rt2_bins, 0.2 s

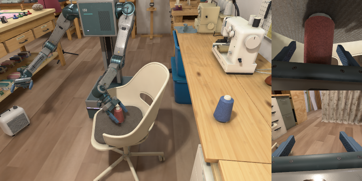R 574 -513 595, 91 41 -7, 41 -91 2, 110. L 719 259 522, 24 66 -71, -94 34 0, 100. Camera 1533 484 1275, -82 -13 -56, -12 99 -4

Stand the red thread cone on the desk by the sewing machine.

0 128 128 128 128 128 128 0 128 128 129 129 128 128 117
